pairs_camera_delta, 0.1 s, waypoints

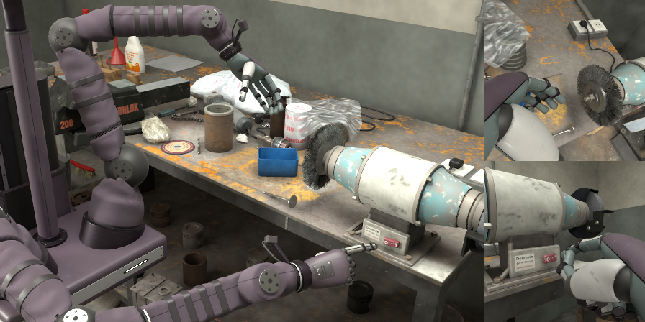R 236 236 1269, 49 21 85, 83 -40 -39, 0, tips 34 88 106, 30 117 141, 5 31 67, -9 30 61, -21 30 56. L 50 -150 1435, 18 91 -37, -73 -13 -67, 114, tips 15 24 137, 21 -109 141, 4 -109 141, -13 -110 136, -28 -111 118. Camera 1677, 2 -90 -44

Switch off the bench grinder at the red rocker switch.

R: position x=+18 y=+1 z=+21 rotation rx=+0.7 ry=+0.7 rz=+0.7 thumb thumb_x=+0 thumb_y=+0 thumb_z=+0 middle middle_x=+0 middle_y=+0 middle_z=+1 ring ring_x=+0 ring_y=-1 ring_z=+1 little little_x=+0 little_y=+0 little_z=+1 | L: position x=+0 y=+0 z=+0 rotation rx=+0.0 ry=+0.0 rz=-0.1
